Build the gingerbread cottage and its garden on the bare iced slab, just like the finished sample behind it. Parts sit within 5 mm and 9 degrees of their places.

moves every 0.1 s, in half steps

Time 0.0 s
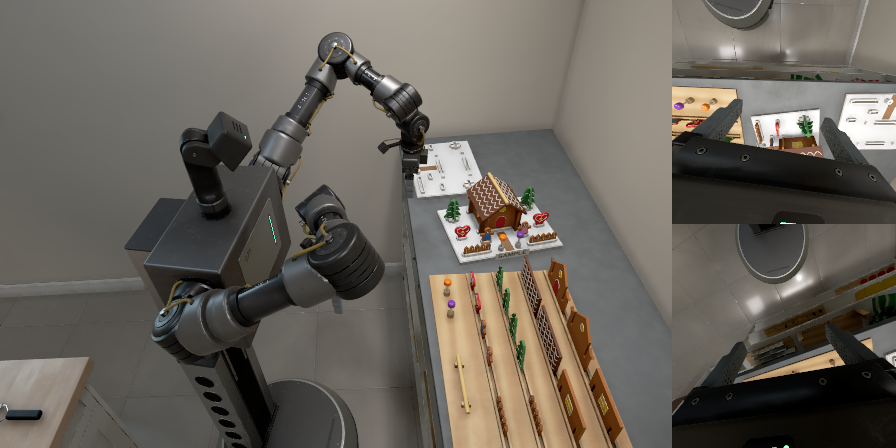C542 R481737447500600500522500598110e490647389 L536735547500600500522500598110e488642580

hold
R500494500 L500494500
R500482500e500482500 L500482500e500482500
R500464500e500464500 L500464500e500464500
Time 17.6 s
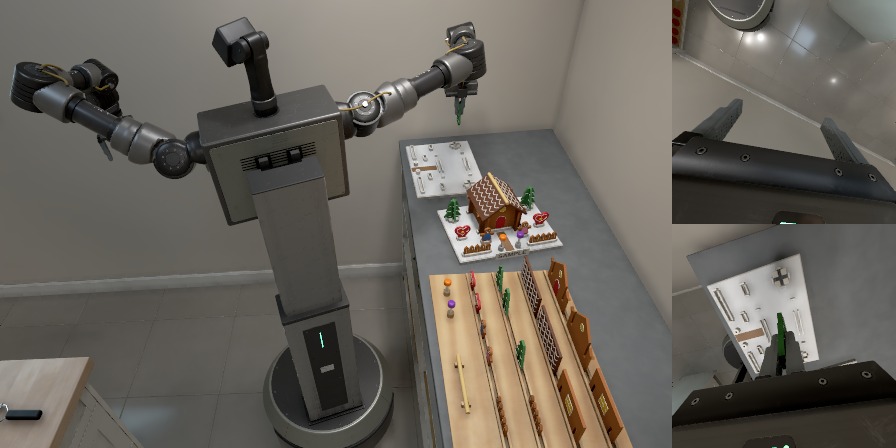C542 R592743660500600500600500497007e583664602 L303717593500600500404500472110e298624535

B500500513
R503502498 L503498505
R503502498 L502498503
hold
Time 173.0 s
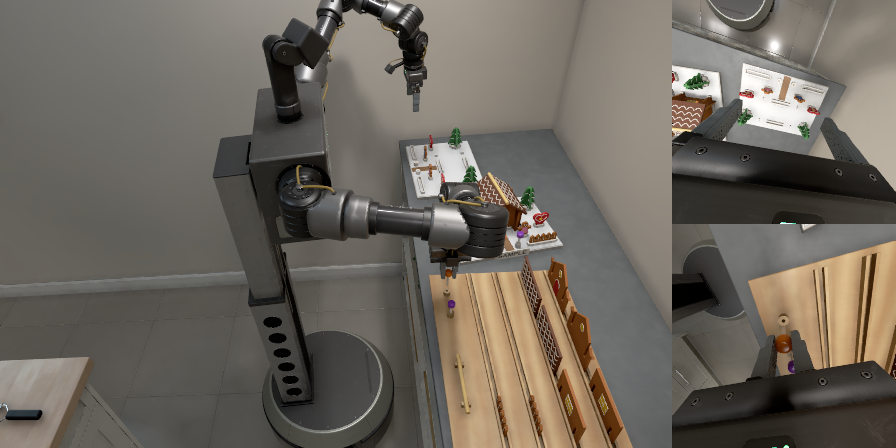C542 R555773486501600499600499496021e557677432 L547716639500600500494500600110e492623658

R500478500
hold
hold
hold
hold
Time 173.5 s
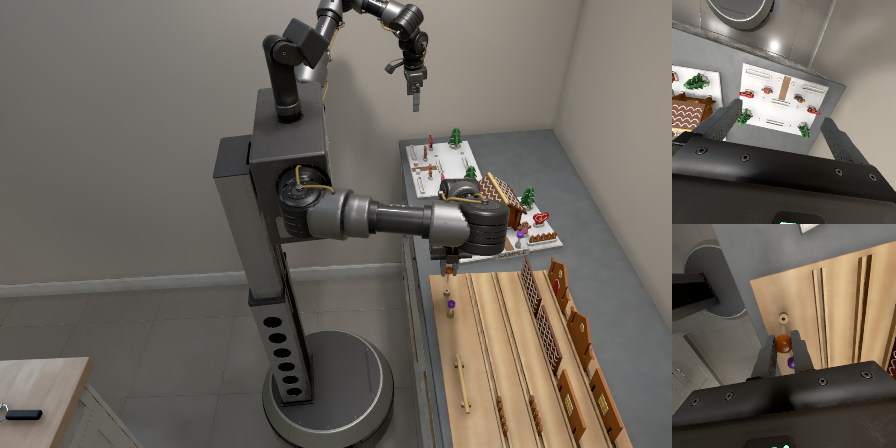C542 R555771486500600499600500496021e557675432 L547717639500600500494500600110e492623658

B500500502
B500500508
B500500518
B500500528
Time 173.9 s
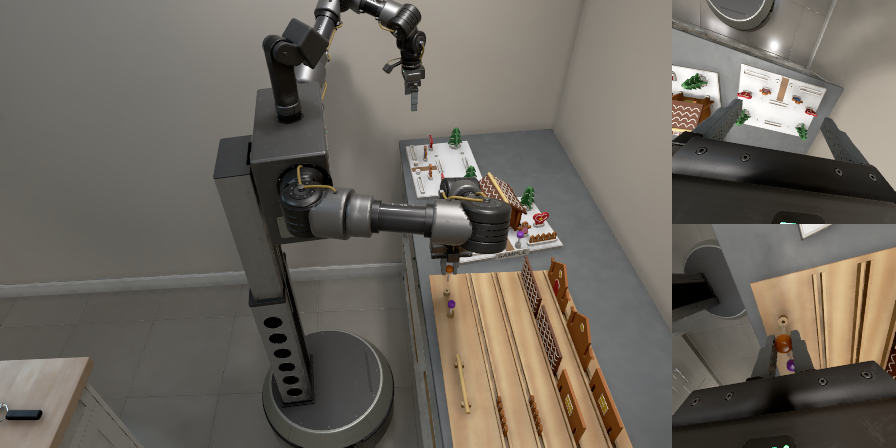C542 R555771487500600499600500497021e559675435 L546716640500600500493500600110e489623659

L498500504 B500500537
R499498506 L496500505 B500500545
B500500554
B500500561
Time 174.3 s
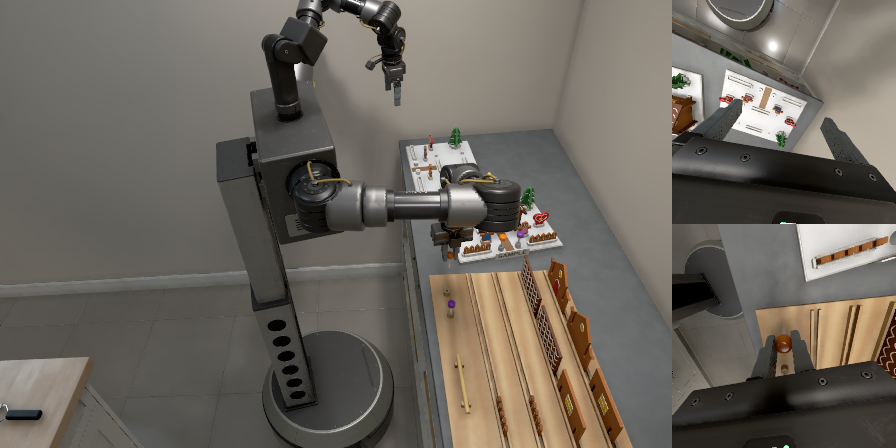C542 R559771503500600499599500511021e569675451 L528716654500600500479500598110e471623664

L497500499 B500500567
B500500571
L498500501 B500500577
R498500501 B500500580
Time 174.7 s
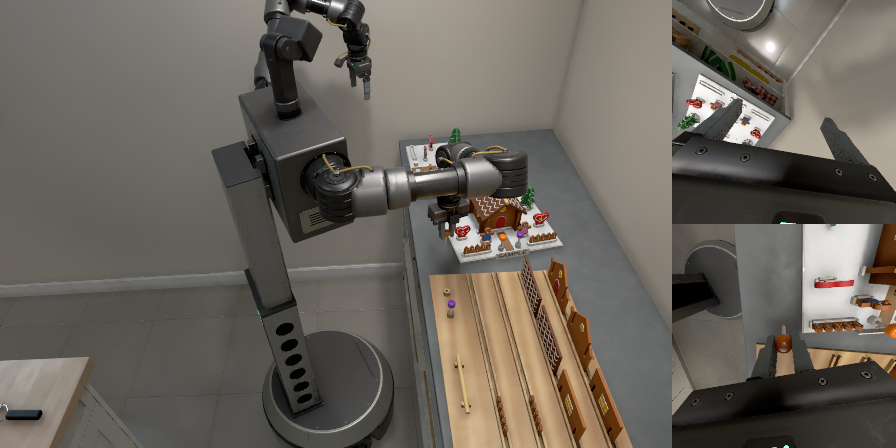C542 R560771528501600500595500532021e580675478 L498716668500600500459500591110e440623666

B500500582
L497500499 B500500584
B500500583
B500500583
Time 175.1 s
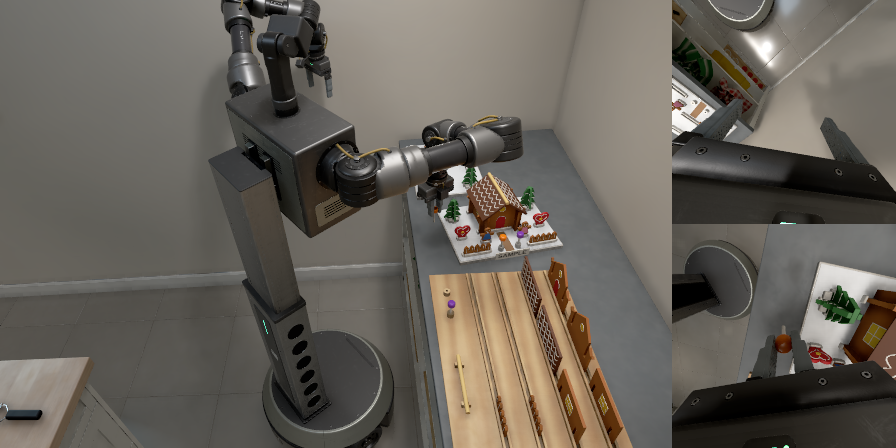C542 R554771556501600500584500554021e586675513 L460717677500600500438500579110e404624661

B500500580
B500500577
B500500573
B500500566
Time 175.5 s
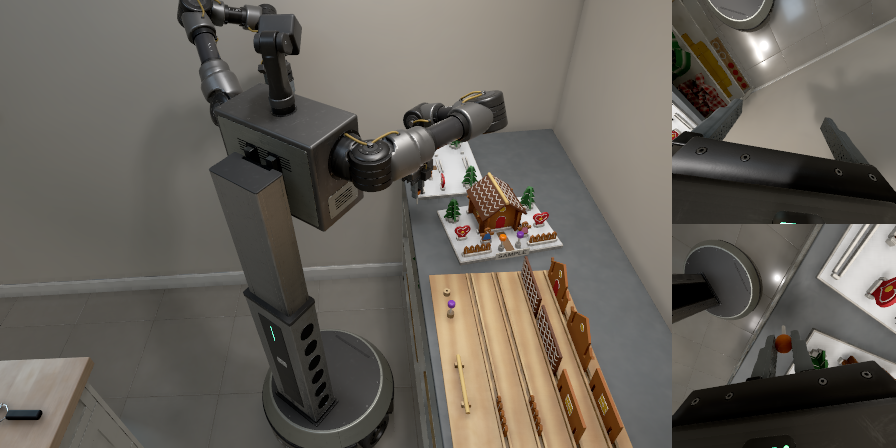C542 R543771580501600500570500572021e584675546 L423717677500600500422500563110e373624648

L502498499 B500500560
L503498498 B500500554
R503500498 B500500546
B500500537
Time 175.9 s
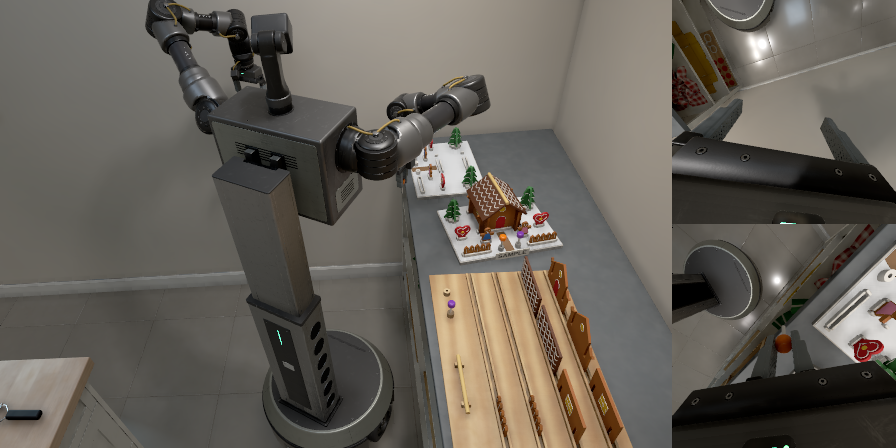C542 R532771595501600500557500582021e578675568 L398717671500600500413500549110e353624635

B500500528
L504498500 B500500519
B500500509
R503500498 L506500501
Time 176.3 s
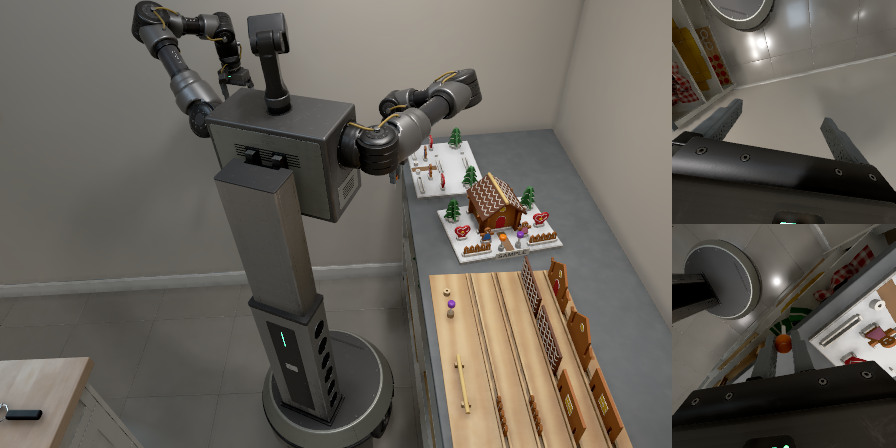C542 R527771600501600500552499585021e575675576 L389716668500600500410500544110e346623629

hold
hold
hold
hold
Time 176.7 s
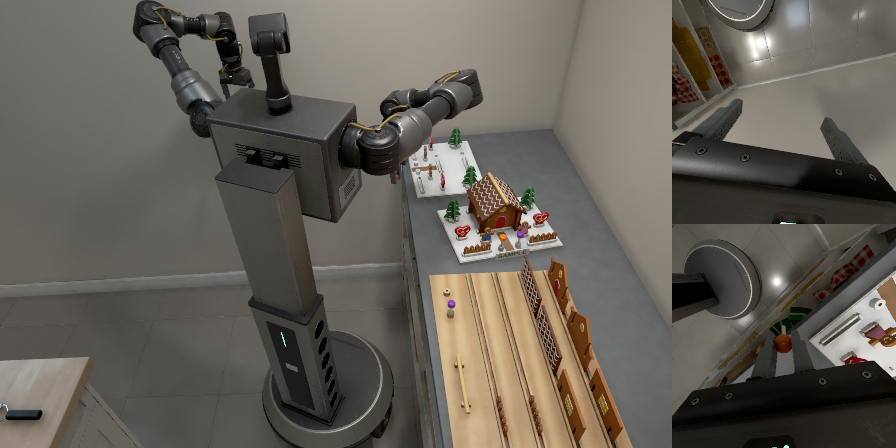C542 R528771600501600500552500585021e575675576 L390717668500600500410500544110e347623630

R507498515500506500500
R516498532500512500500
R531498559500526500500
R540498579500540500500
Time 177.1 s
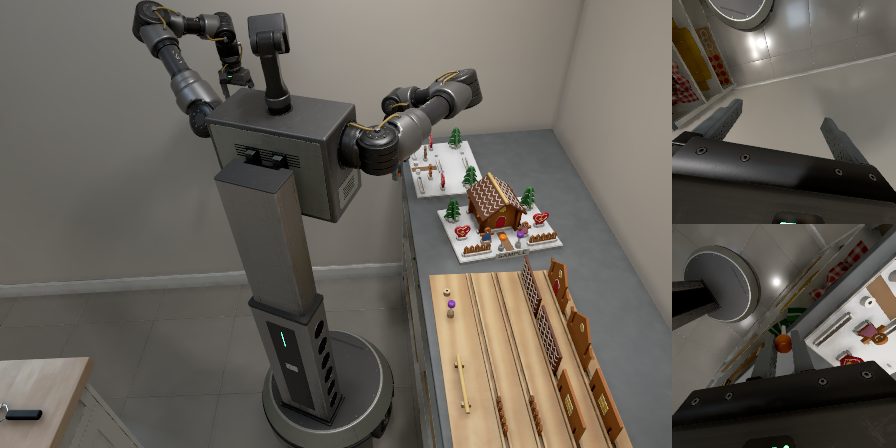C542 R530771606501600500560500580021e575675576 L390717668500600500410500544110e347623630

R547498594502554499500
R548498600502564499500
R550496599502568499500
R549496597502568499500
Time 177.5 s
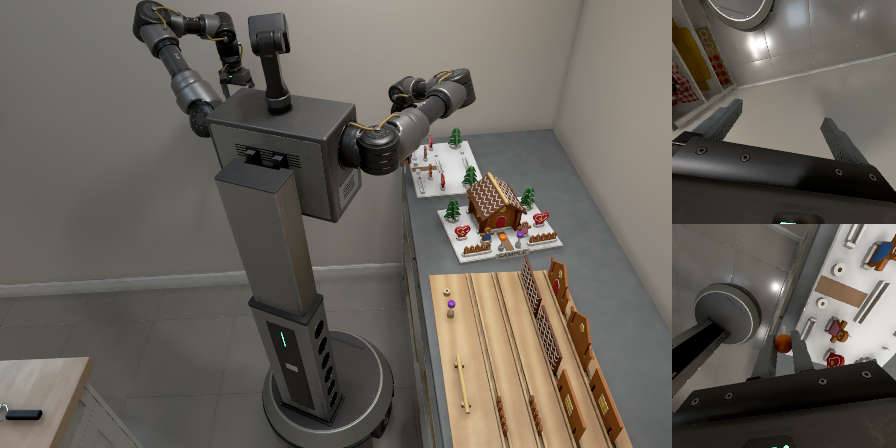C542 R540770625501600499587500550021e570676580 L390717668500600500410500544110e347623630

R551496600503568498500
R550500599503562498500
R544506586502548499500
R535516568502534499500
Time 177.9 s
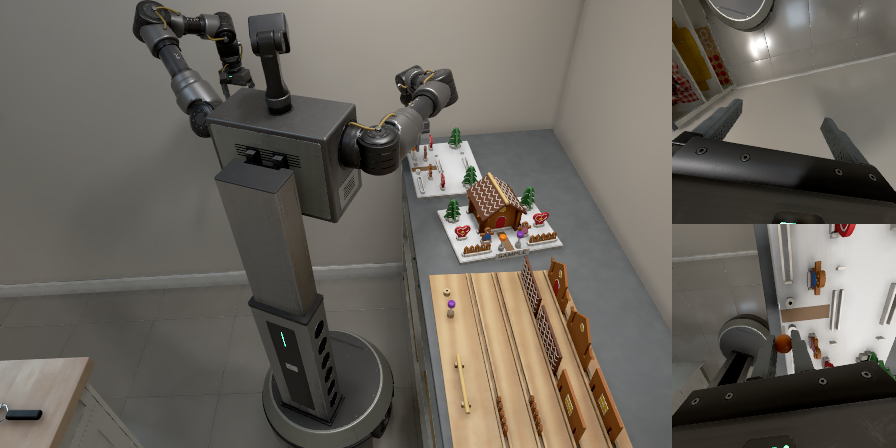C542 R549770644500600500599500510021e558679588 L390717668500600500410500544110e347623630

R521528544501518497500
R510532522
R503524505502502499500
R503510501
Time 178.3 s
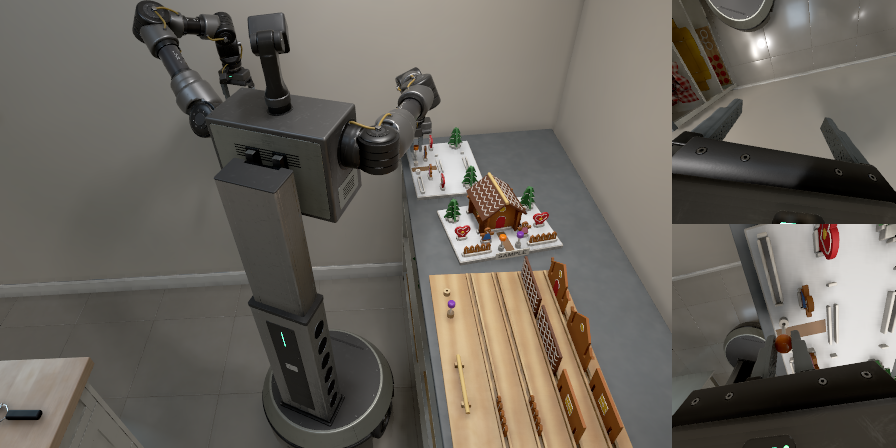C542 R552775650501600500600499502021e548685593 L390717668500600500410500544110e347623630

R502502499
hold
hold
hold
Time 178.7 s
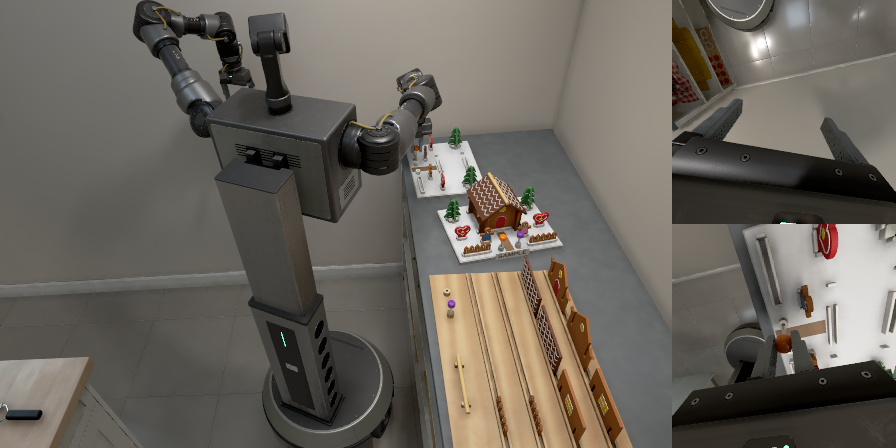C542 R552776650501600501600499501021e549685593 L390716668500600500410500544110e347623630

hold
R499500498
hold
hold
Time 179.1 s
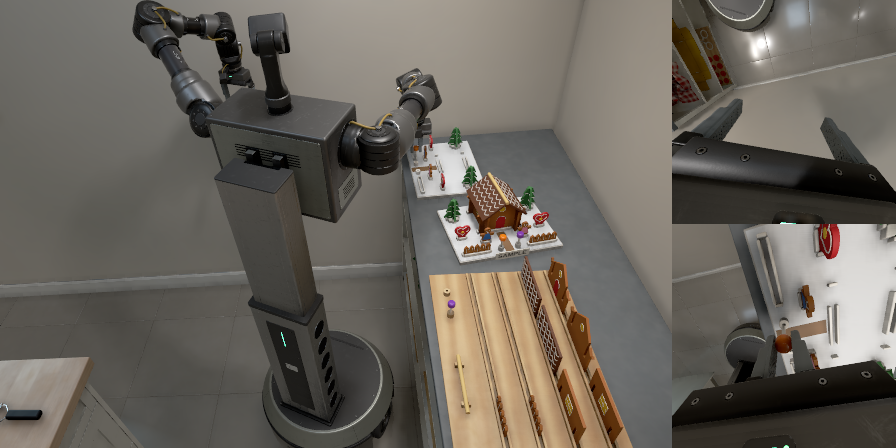C542 R552776650501600500600499502021e549685593 L390717668500600500410500544110e347623630

R500500500
hold
hold
R500502500
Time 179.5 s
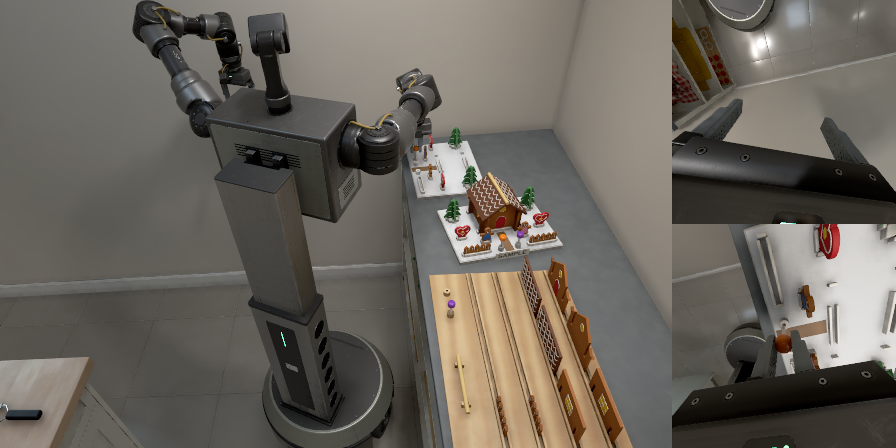C542 R552776650501600500600499501021e549685593 L390717668500600500410500544110e347623630

R502506499
R502508499500498500500
R500510500
R500510500
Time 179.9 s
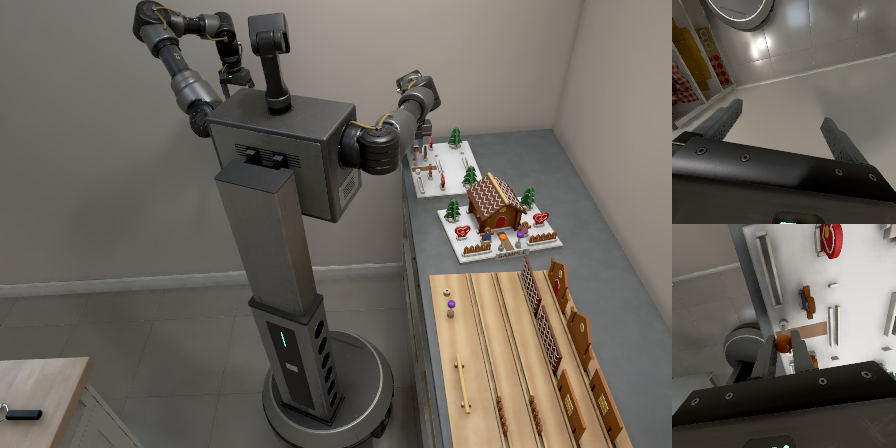C542 R552778650501600500600499502021e548686593 L390717668500600500410500544110e347623630

R500512500
R500512500
R500512500
R500510500
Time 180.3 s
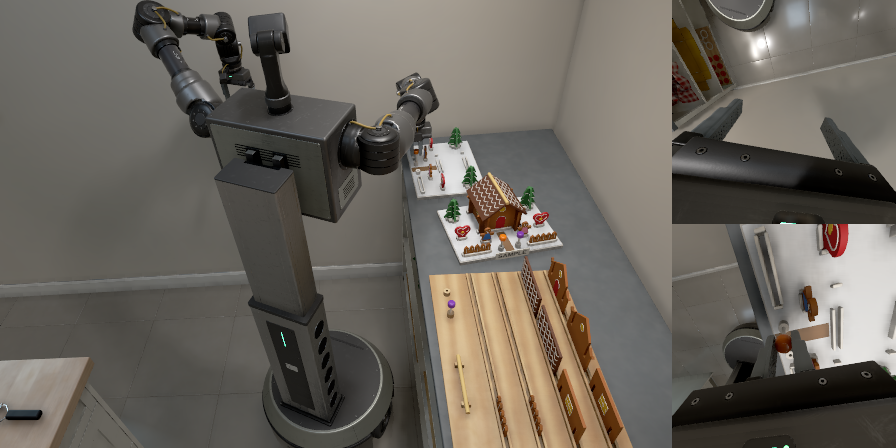C542 R552780650501600500600499502021e547688593 L390717668500600500410500544110e347623630

R500510500
R500512500
R500512500
R500510500
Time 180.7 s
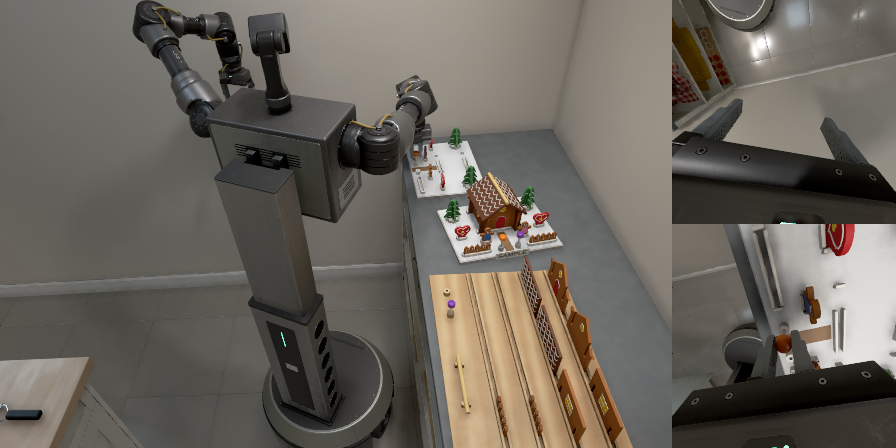C542 R552782650501600500600499502021e546689593 L390717668500600500410500544110e347623630

hold
hold
R500500500500500500518
hold
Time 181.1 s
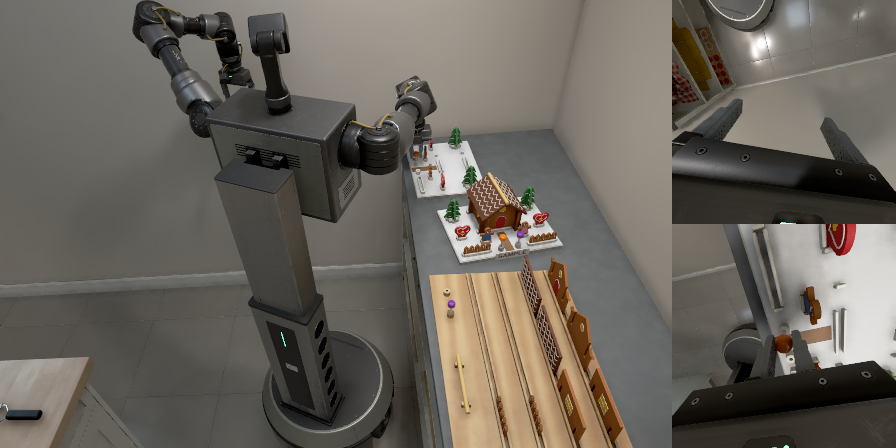C542 R552783650501600500600499502030e545690593 L390717668500600500410500544110e347623630

hold
hold
R500496500
R499482498
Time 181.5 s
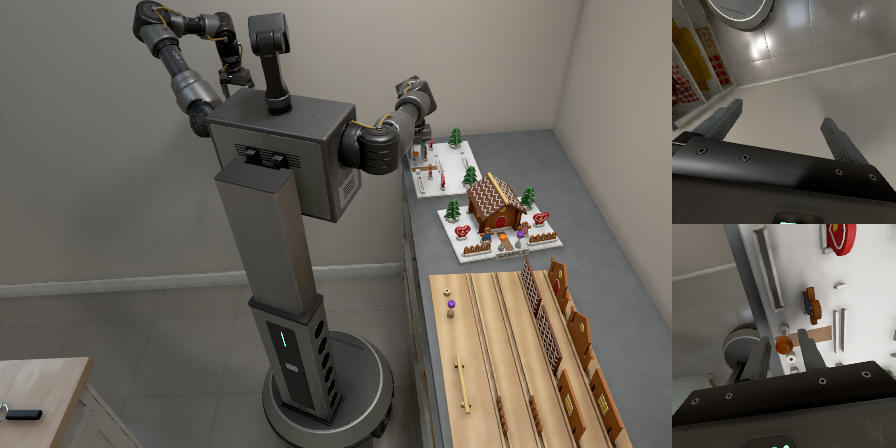C542 R552782650501600500600499502039e545690593 L390717668500600500410500544110e347623630

R500464496
R498444478500494500500
R495434456500484500500
R493432426500466500500e604430444
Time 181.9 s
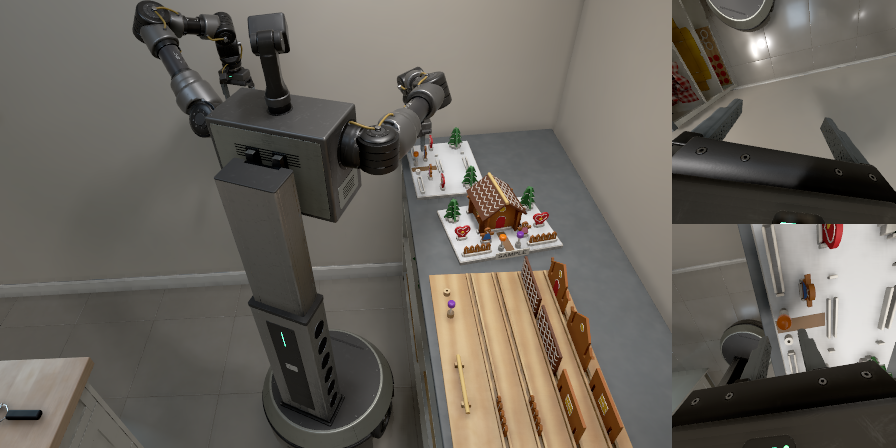C542 R551771645502600501600498510039e556681589 L390717669500600500410500544110e347623630

R491440406498452501500e597426440
R489448395498448501500e583432437
R487452396497448502500e572442439
R488462415497460502500
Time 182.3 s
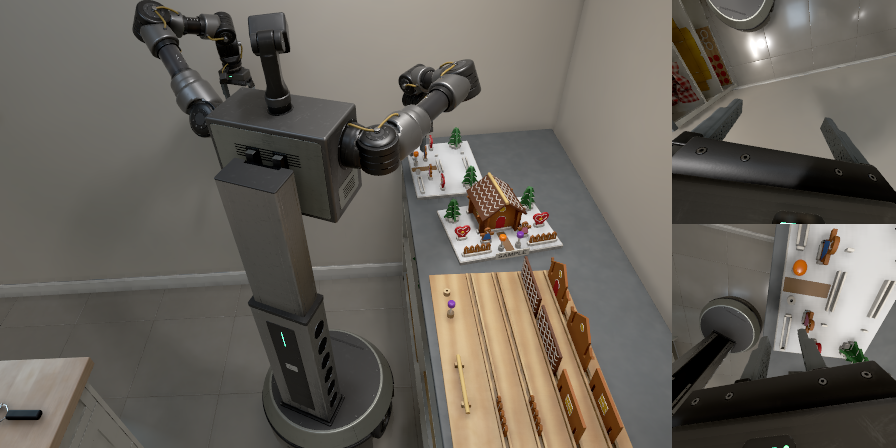C542 R549761625502600501590498543039e573668577 L390716668500600500410500544110e347623630

R492472441497476502500
R495488467498488501500
hold
hold
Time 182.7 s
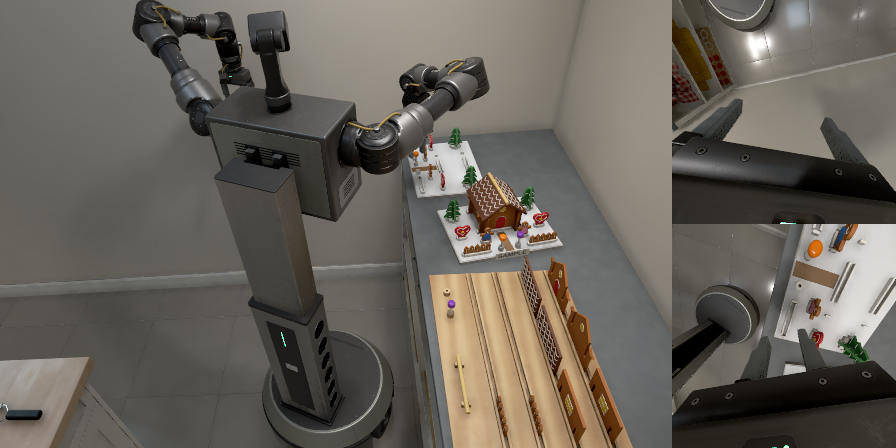C542 R548758620501600501587499550039e578665572 L390717668500600500410500544110e347623630

hold
hold
B500500499
B500500493
B500500483
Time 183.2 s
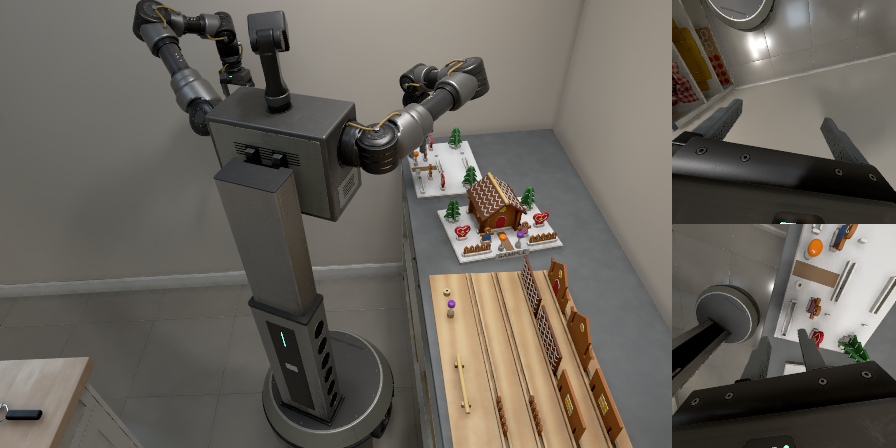C542 R549758619501600500587499549039e578665572 L391717669500600500410500544110e347623631

B500500473
R503502498 L504498500 B500500464
L506498498 B500500455
R502500496 B500500447
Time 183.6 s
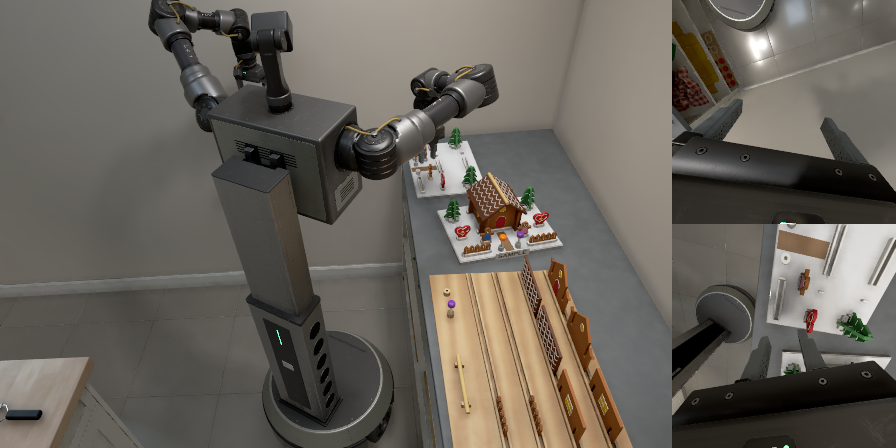C542 R558758608501600500592499540039e583665558 L406717673500600500415500553110e359623640

R502500496500502500500 B500500440
L502500499 B500500434
B500500429
L503500501 B500500423
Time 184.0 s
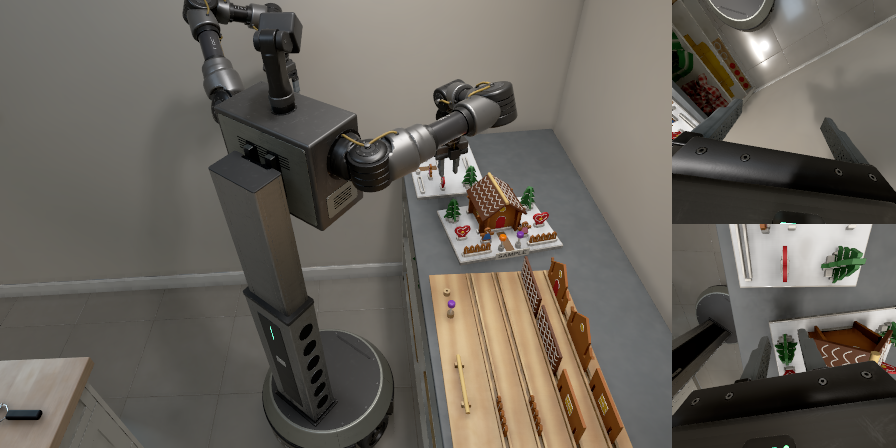C542 R573758584501600500598499521039e588665530 L437717678500600500427500568110e384623654

B500500421
B500500418
R501498497 L501498497 B500500418
B500500417
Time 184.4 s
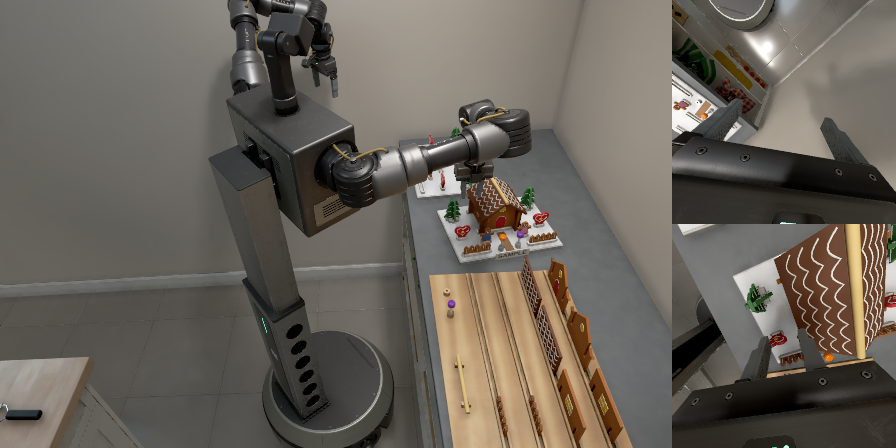C542 R585759551501600500600499497039e586665496 L475717675500600500446500584110e418623664

B500500419
B500500419
B500500424
R500500500 B500500427
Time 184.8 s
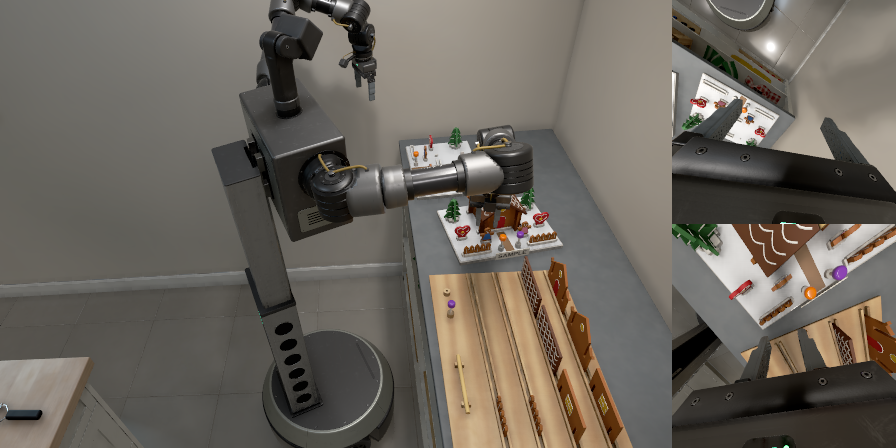C542 R589758517501600500596499474039e577665463 L511717663500600500467500594110e453623666

B500500433
B500500440
L497500502 B500500447
B500500453
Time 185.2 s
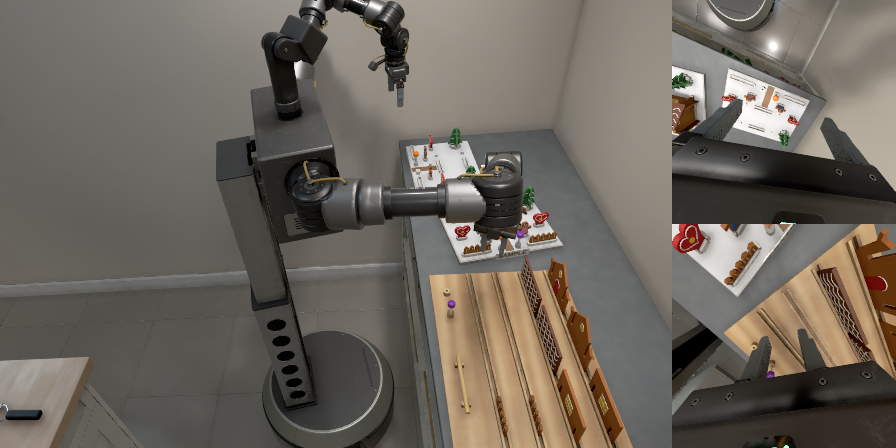C542 R586758490501600499590499457039e564665440 L536717648500600500484500599110e479623662

R499500503 L497500502 B500500462
R499500503 B500500472
B500500481
R499498503 L498500504 B500500491
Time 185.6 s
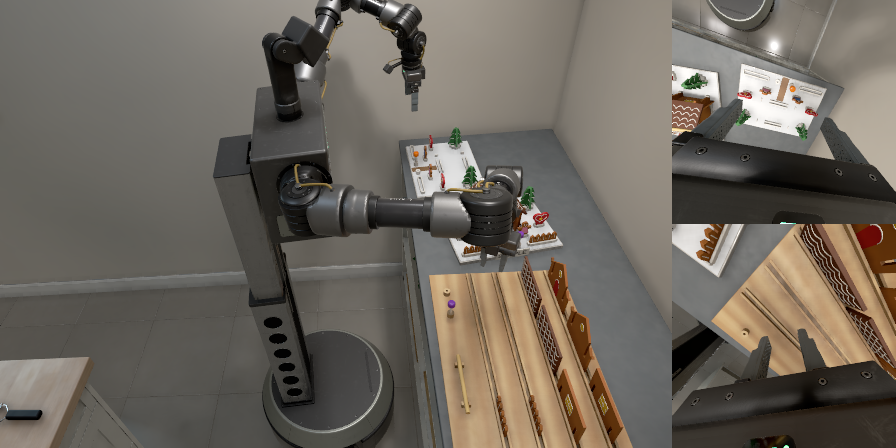C542 R583759478501600499586499449039e556665429 L547717640500600500493500600110e492623659

R500498504500498500500
hold
L498500501
hold
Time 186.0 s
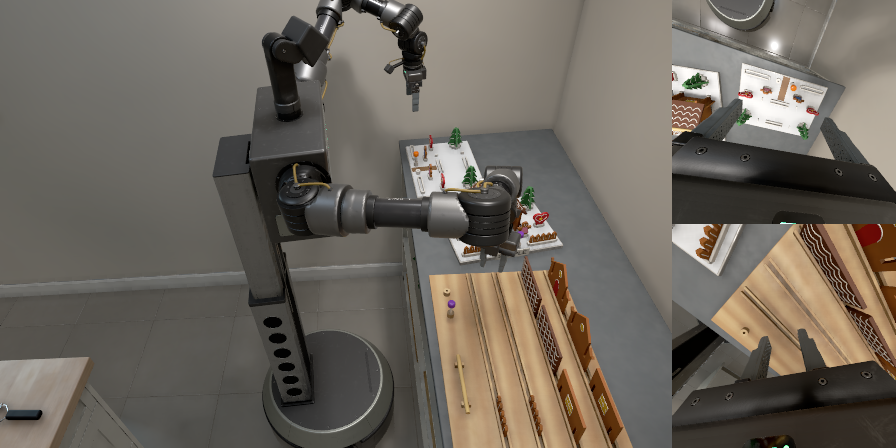C542 R583758478501600499586499449039e556665429 L547717640500600500494500600110e492623658

hold
R486504493500496500500
R470510486500488500500
R444520477500476500500
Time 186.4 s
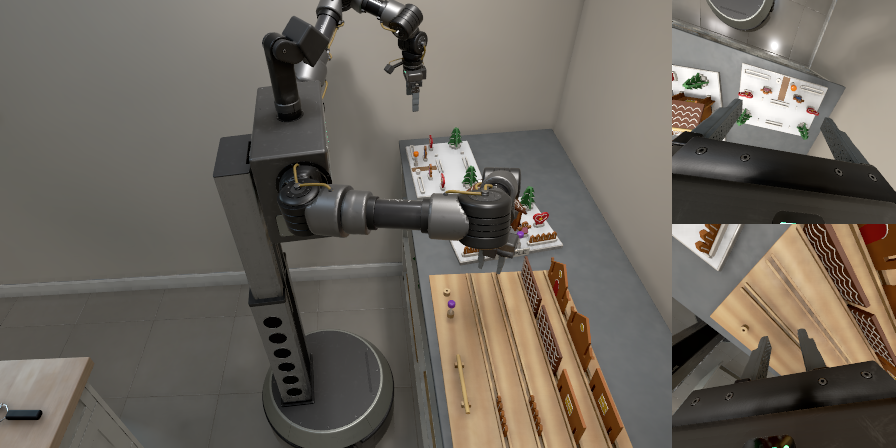C542 R581759477501600499587499451039e556665427 L547717640500600500494500600110e492623659

R427526469500462500500
R410532461501450502500
R406534458501446502500
R414540463501454502500
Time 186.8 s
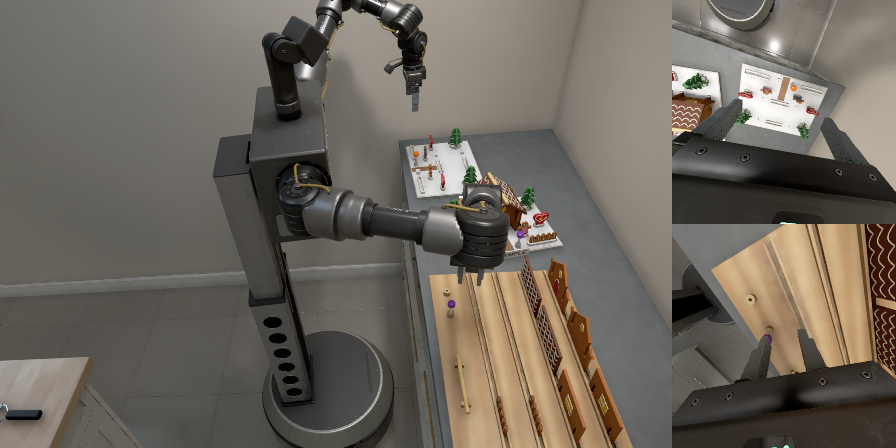C542 R564765470501600500598499481039e552669417 L547717640500600500494500600110e492623659

R432542473500468500500
R459544484498484501500
R481538493
R496524498501498502500
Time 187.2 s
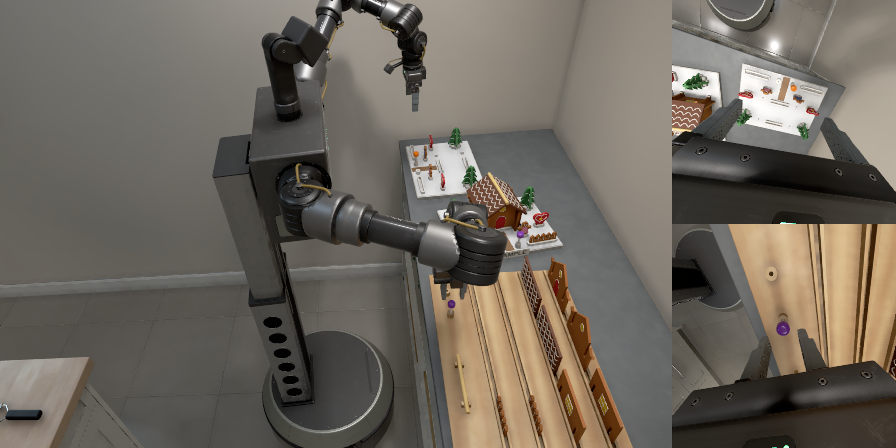C542 R554773466501600499600499496039e550675413 L547716640500600500494500600110e492623659

hold
R499502498500500500500
hold
hold
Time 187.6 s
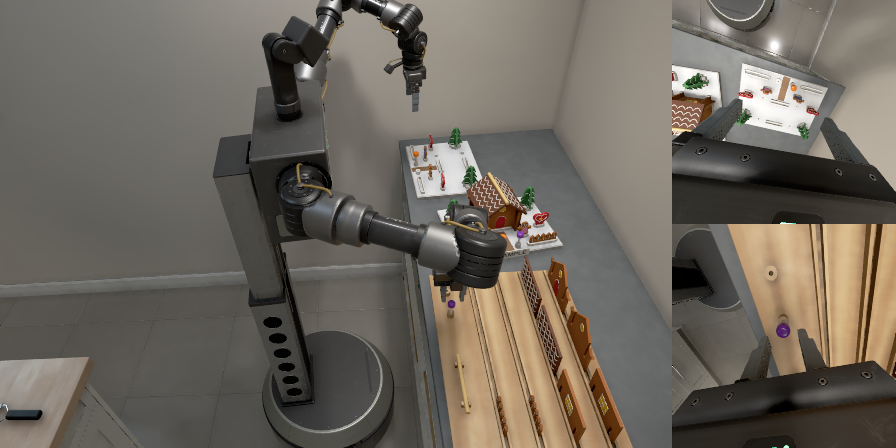C542 R554775466500600500600500496039e550676413 L547716640500600500494500600110e492623659

R498510501 Le495508496
R499522503
R498534501
R500536500
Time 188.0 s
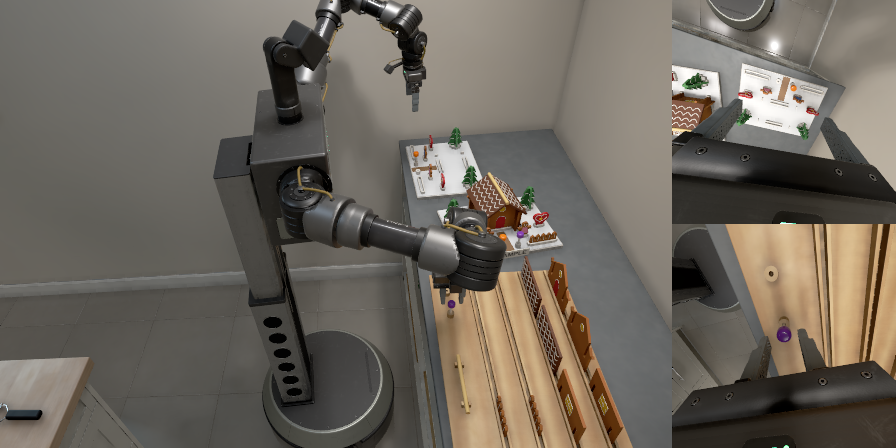C542 R554778466500600500600500496039e550679413 L547717640500600500494500600110e491624658

R499536498
R500526500
R500514500
hold
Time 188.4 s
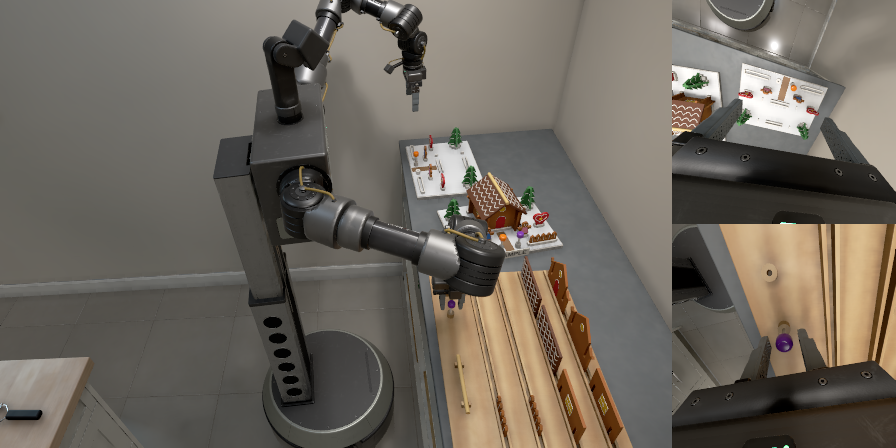C542 R554784466500600500600500496039e550683414 L547717640500600500494500600110e491624658

R500500500
R500498500500500500462
hold
R500500500
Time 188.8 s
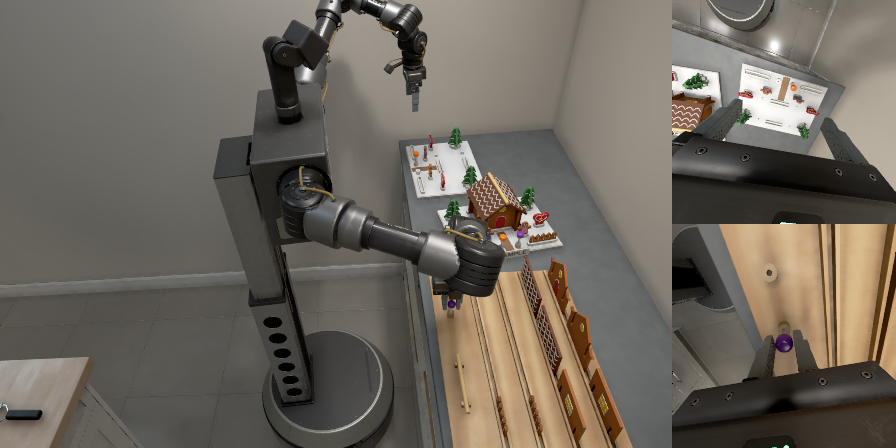C542 R554784466500600500600500496021e550683414 L547717640500600500494500600110e491624658

hold
hold
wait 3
R500488500
R500474500
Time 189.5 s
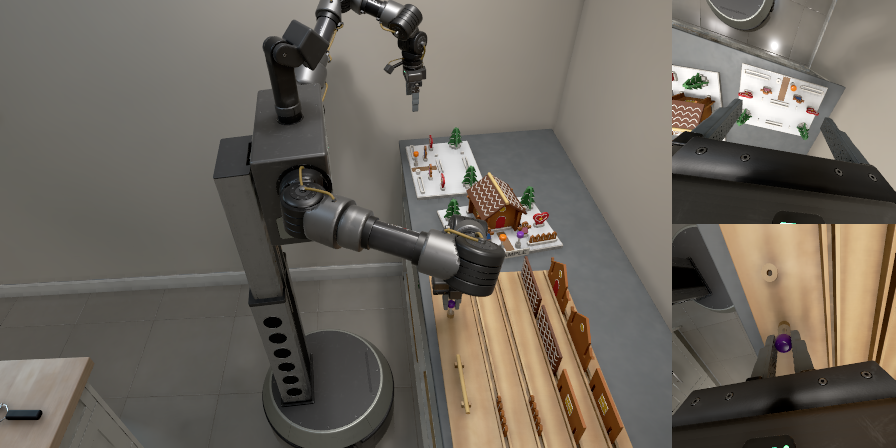C542 R554783466500600500600500496021e550683414 L547717640500600500494500600110e491624658

R500454500
R498440501
R500428500
R500428500
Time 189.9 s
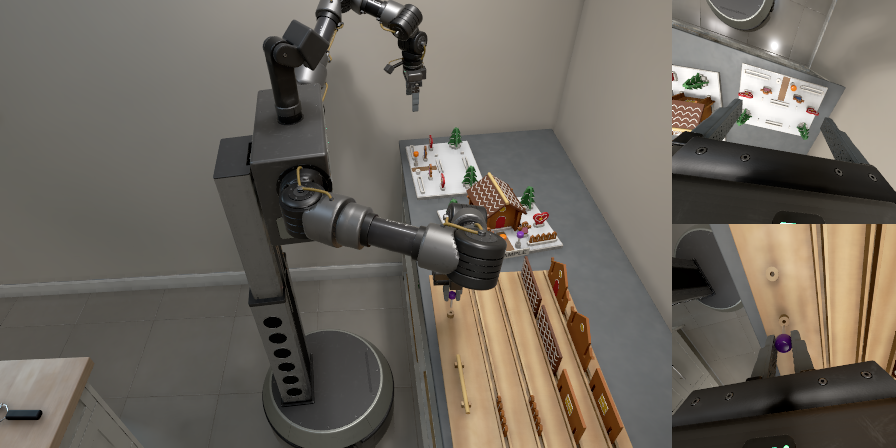C542 R554774466501600500600499496021e550675412 L547717640500600500494500600110e491624658

R500442500e498450497
R500460500
R500480500
hold
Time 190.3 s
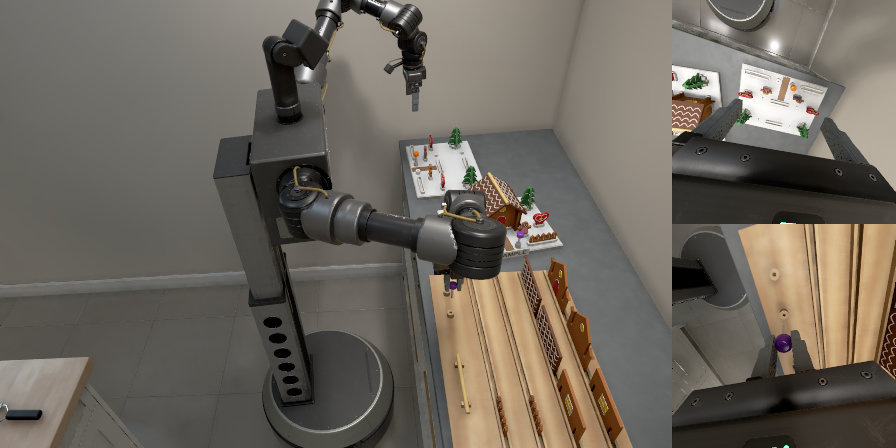C542 R554764466500600500600500496021e549668412 L547717640500600500494500600110e491624658

hold
hold
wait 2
R501498497
hold
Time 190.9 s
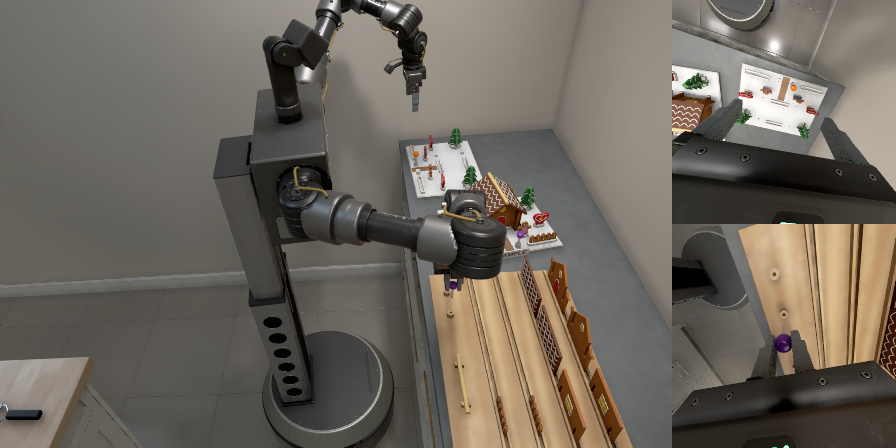C542 R554763466500600500600500496021e549668412 L547717640500600500494500600110e491624658

hold
hold
hold
B500500505
B500500514
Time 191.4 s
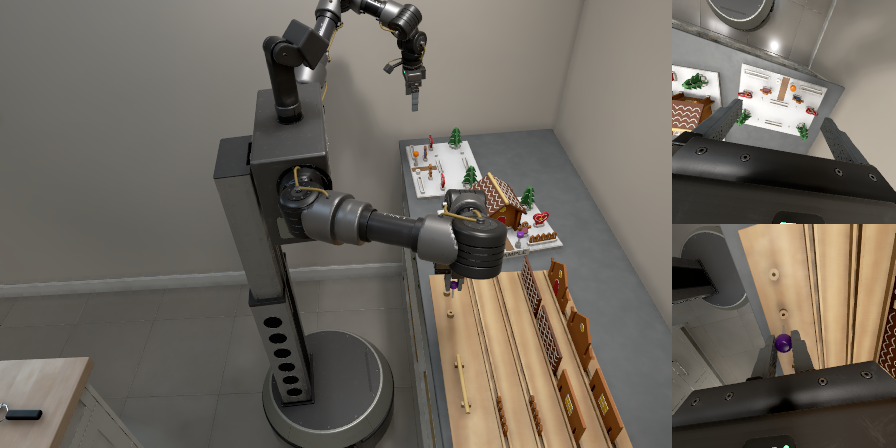C542 R554763466500600500600500496021e550668412 L546717640500600500493500600110e491624658

B500500525
R499500503 L498500504 B500500534
B500500544
B500500552
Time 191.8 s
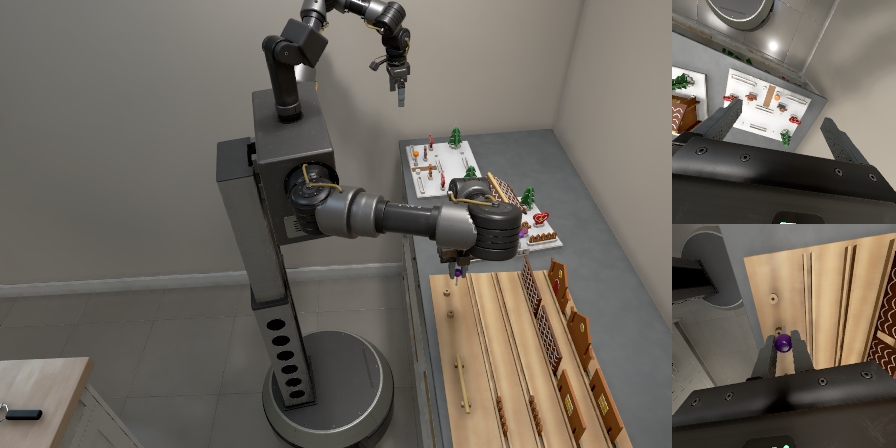C542 R560763479500600500600500508021e559668423 L532716651500600500482500598110e477624662

R499498503 L497500502 B500500560
B500500566
B500500573
R498500501 B500500577
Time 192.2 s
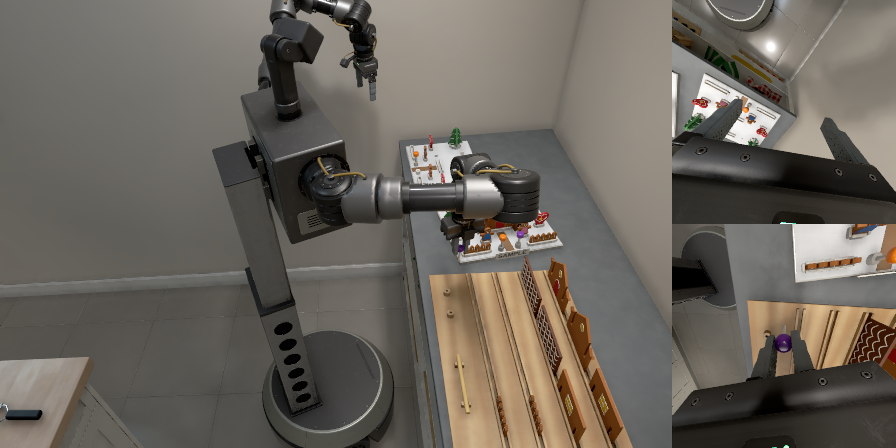C542 R566763503500600500596500528021e576668447 L503716666500600500463500593110e449624666

L497500502 B500500580
R498500501 B500500582
B500500583
B500500584
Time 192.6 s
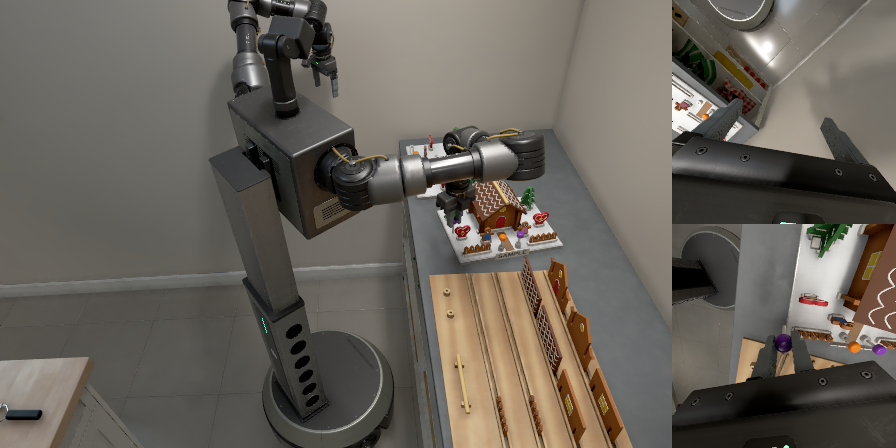C542 R566763534500600500587500550021e589668481 L466717676500600500441500581110e413624663

B500500580
B500500577
B500500572
B500500568
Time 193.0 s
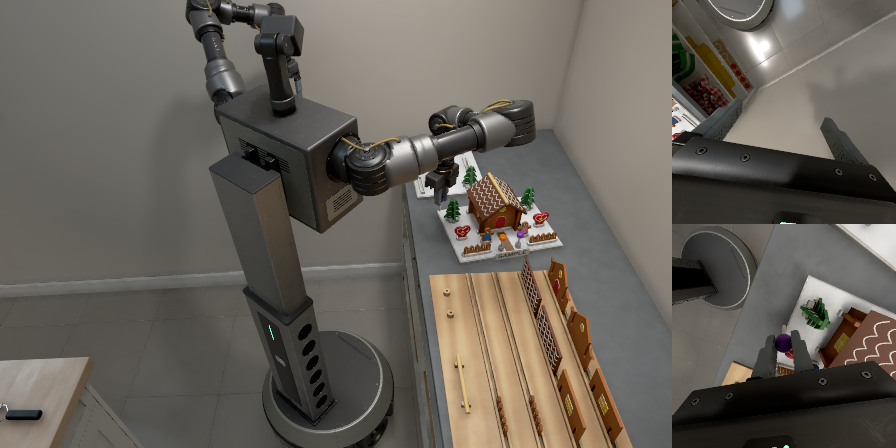C542 R559763560500600500573500568021e594668515 L430717677500600500425500566110e382624653

B500500561
L503500498 B500500553
B500500543
B500500535
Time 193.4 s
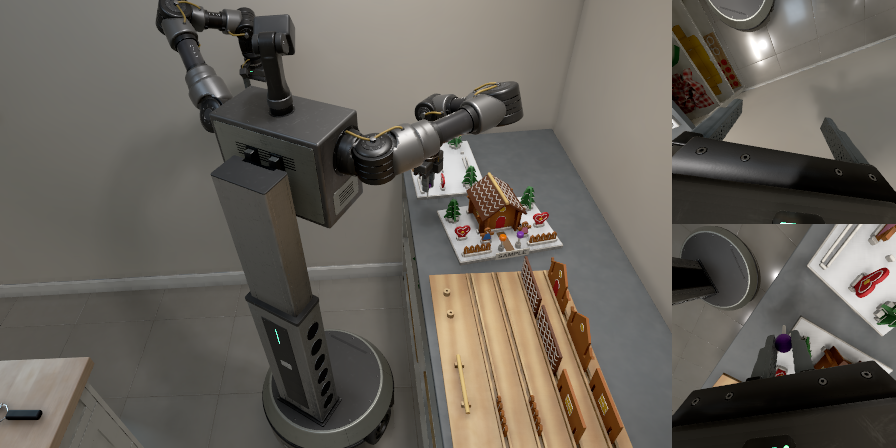C542 R552763577501600500562500578021e593668539 L407717674500600500416500554110e361624641

R503500498 B500500525
B500500515
R502500496 L504498500
hold
